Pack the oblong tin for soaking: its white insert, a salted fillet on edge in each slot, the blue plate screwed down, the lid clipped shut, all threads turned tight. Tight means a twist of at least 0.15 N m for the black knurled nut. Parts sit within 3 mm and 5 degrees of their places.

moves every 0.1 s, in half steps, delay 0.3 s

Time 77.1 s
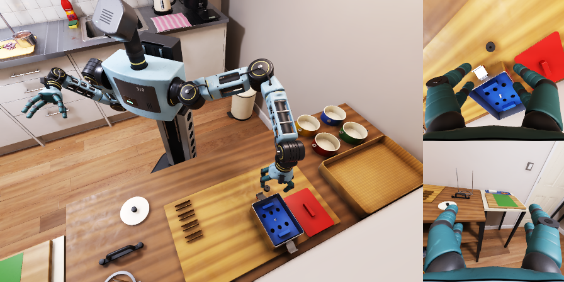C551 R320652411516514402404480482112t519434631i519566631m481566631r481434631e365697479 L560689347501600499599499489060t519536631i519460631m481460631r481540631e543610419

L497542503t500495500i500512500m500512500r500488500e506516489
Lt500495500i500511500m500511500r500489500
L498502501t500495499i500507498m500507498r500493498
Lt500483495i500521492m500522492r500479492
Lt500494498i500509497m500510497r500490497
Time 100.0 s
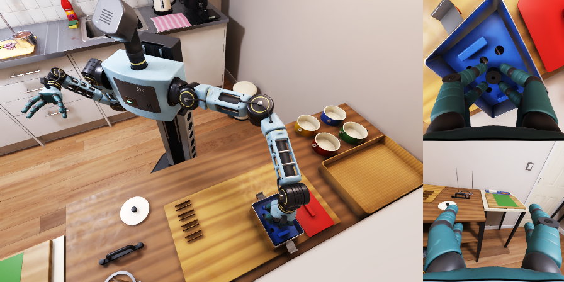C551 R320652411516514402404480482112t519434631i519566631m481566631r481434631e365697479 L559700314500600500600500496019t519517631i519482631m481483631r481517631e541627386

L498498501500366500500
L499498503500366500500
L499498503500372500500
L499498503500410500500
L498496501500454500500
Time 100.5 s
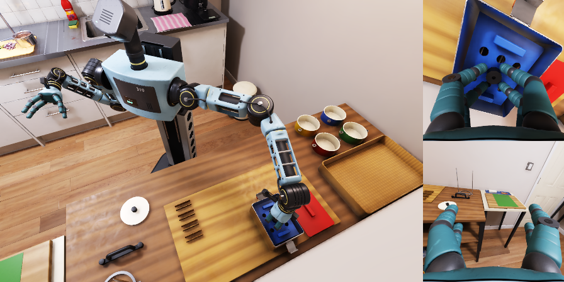C551 R320652411516514402404480482112t519434631i519566631m481566631r481434631e365697479 L559700314500600500555500584019t519517631i519482631m481483631r481517631e541627386

hold
L499498503
hold
hold
hold
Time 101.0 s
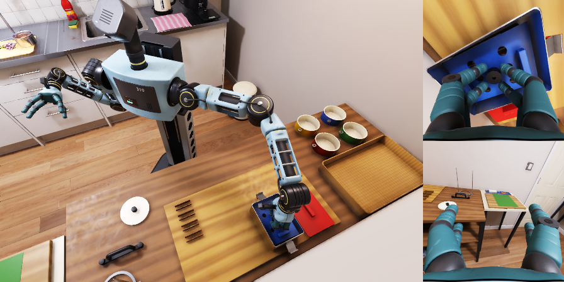C551 R320652411516514402404480482112t519434631i519566631m481566631r481434631e365697479 L559700314500600501507499600019t519517631i519482631m481483631r481517631e541627385

hold
hold
L497496503
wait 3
L499498503500502500500t500495500i500504500m500505500r500496500
L501500502500506500500
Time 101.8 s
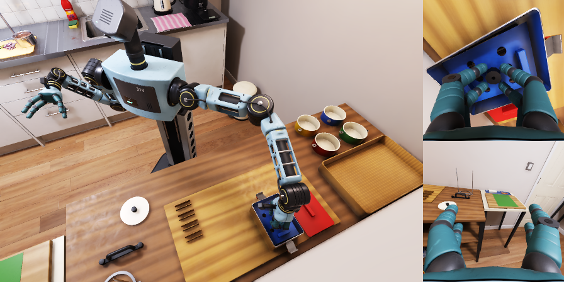C551 R320652411516514402404480482112t519434631i519566631m481566631r481434631e365697479 L559700314500600501508500600019t519517631i519482631m481483631r481517631e541626386

L499500503499508498500t500495500i500504500m500505500r500496500
L498500501499510498500t500495500i500504500m500505500r500496500
L498498501500510500500t500495500i500504500m500505500r500496500
L498498501500518500500t500495500i500504500m500505500r500496500
L499498503500552500500t500495500i500504500m500506500r500496500
L499498503500592500500t500495500i500504500m500506500r500496500
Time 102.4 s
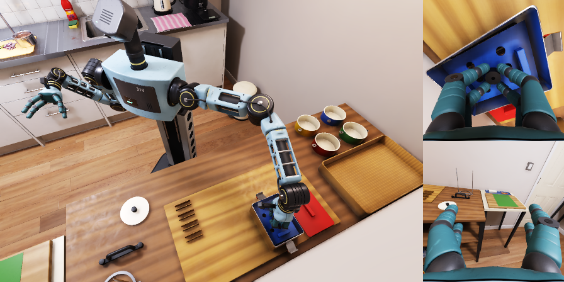C551 R320652411516514402404480482112t519434631i519566631m481566631r481434631e365697479 L559700314500600500513500599008t519511631i519487631m481488631r481512631e541626386

L499498503500620500500i500504500r500495500
L498498501500632500500i500500501m500504499r500498500
L499500503500634500500t499496498i500505498m500507497r500495498
L499500503500634500500t499493496i500511495m500512494r500490495
L499500503500634500500t499490494i500515492m500516491r500486492
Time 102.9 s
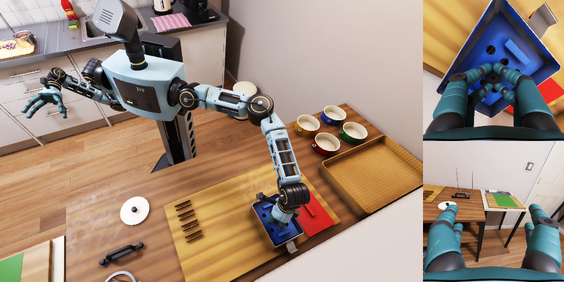C551 R320652411516514402404480482112t519434631i519566631m481566631r481434631e365697479 L559700314500600500564500577000t519506632i519491631m481493632r481508631e541626386

L497498503500634500500
L497498503500636500500i500514493m500516492r500486493
L499496503500636500500r500487494
L499496503500634500500
L499496503500634500500
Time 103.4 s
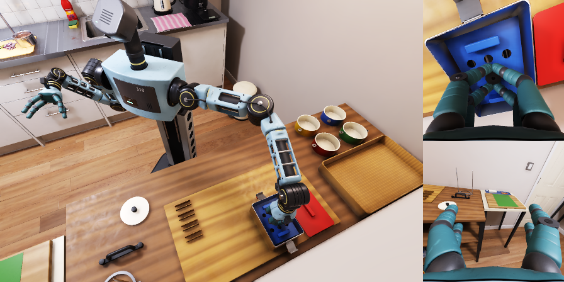C551 R320652411516514402404480482112t519434631i519566631m481566631r481434631e365697479 L559701314500600500599500486000t519504630i519492630m481495631r481507630e541626386

L499496503500634500500
L499496503500634500500
L499496503500634500500
L499496503500634500500
L498496501498636501500
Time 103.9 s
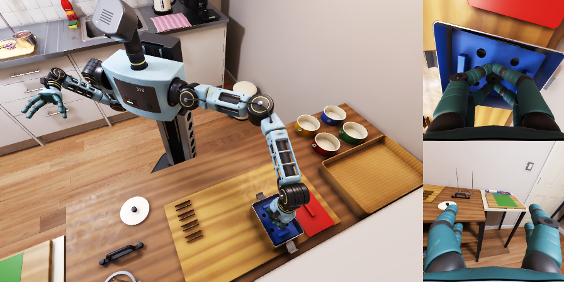C551 R320652411516514402404480482112t519434631i519566631m481566631r481434631e365697479 L559701314500600500539500408000t519504630i519493630m481495631r481507630e541627386

L498496501498636501500e503510503
L499496503498634501500
L499496503500634500500
L499496503500634500500
L497496503500636500500
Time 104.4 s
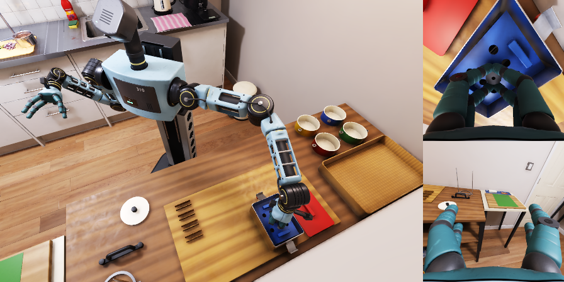C551 R320652411516514402404480482112t519434631i519566631m481566631r481434631e365697479 L559701314500600500441500419000t519504630i519492630m481495631r481507630e541628386

L497496503500634500500
L499496503500634500500
L498496501500634500500
L498496501498636501500
L499496503498634501500
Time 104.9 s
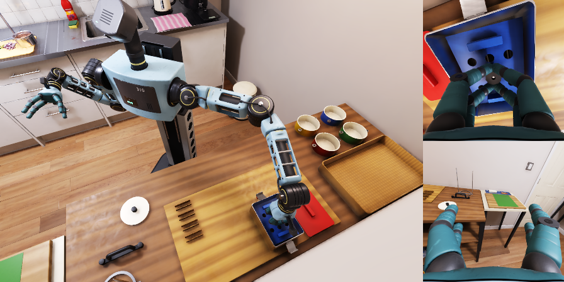C551 R320652411516514402404480482112t519434631i519566631m481566631r481434631e365697479 L559701314500600500400500508000t519504630i519492630m481495631r481507630e541628386

L499496503500628500500
L499496503500588500500
L497496503500546500500
hold
hold
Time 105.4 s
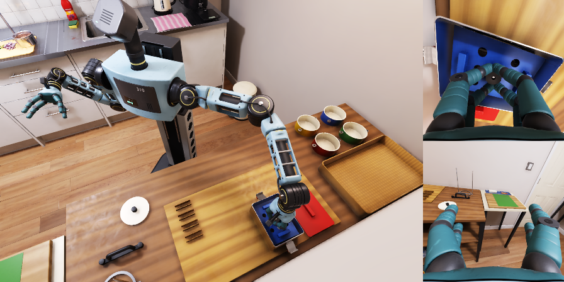C551 R320652411516514402404480482112t519434631i519566631m481566631r481434631e365697479 L559701314500600500452500588000t519504630i519493630m481495631r481507630e541628386

hold
L498496501500496500500
L498496501500494500500t500496498i500508496m500508495r500492496
L498496501500490500500t500506500i500498499m500497498r500502499
L498496501500482500500t499512501i500491501m500489500r500509501
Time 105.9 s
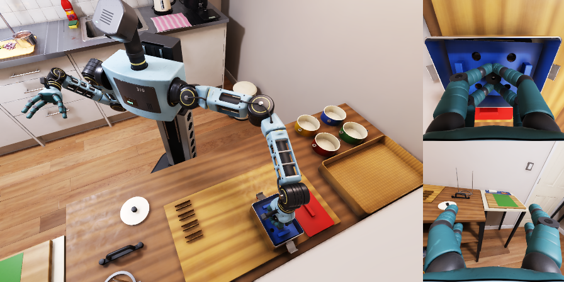C551 R320652411516514402404480482112t519434631i519566631m481566631r481434631e365697479 L559701314500600500463500593000t519504630i519493630m481495631r481507630e541628386

L498496501500448500500t499512501i500491501m500488501r500510501
L498496501500408500500t499511501i500491501m500488501r500510501
L499498503500378500500t500505500i500495500m500493500r500505500
L499498503500368500500t500501500i500498500m500498500
L499498503499366498500
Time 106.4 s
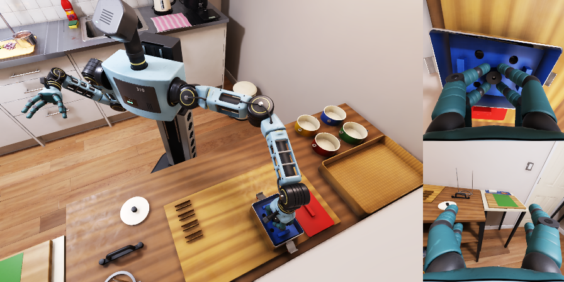C551 R320652411516514402404481482112t519434631i519566631m481566631r481434631e365697479 L559700314500600500438500578016t518516631i519485631m481485631r481515631e541628386

L498496501499366498500
L499498503499364498500m500501500
L499498503500364500500
L499498503500364500500
L498498501500366500500
